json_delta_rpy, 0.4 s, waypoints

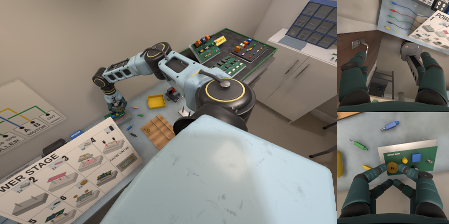R 560 -300 889, -2 1 -100, 51 86 0, 18, tips 19 -18 131, 19 16 130, -19 7 126, -19 -7 127. L 411 411 1268, 0 0 -100, 0 -100 0, 112, tips 19 66 131, 19 -66 131, -19 -66 131, -19 66 131. Base. Head -60 56. Camera 89 -61 1496, 28 -49 -83, -86 -50 0

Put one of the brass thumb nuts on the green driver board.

{"right": {"position": {"x": -4.2, "y": -5.2, "z": -1.6}, "rotation": {"roll": 0.1, "pitch": -0.1, "yaw": -21.0}, "grip": 0.04, "thumb": {"thumb_x": -0.1, "thumb_y": 9.2, "thumb_z": -2.8}, "index": {"index_x": 0.0, "index_y": -14.8, "index_z": -5.7}, "middle": {"middle_x": 0.0, "middle_y": -2.4, "middle_z": -1.3}, "ring": {"ring_x": 0.0, "ring_y": 1.9, "ring_z": -1.7}}, "left": {"position": {"x": 0.1, "y": -0.6, "z": 0.3}, "rotation": {"roll": 0.1, "pitch": 0.0, "yaw": 0.0}}, "base": {"forward": 0.1, "left": 0.3, "turn_left": 0.0}}
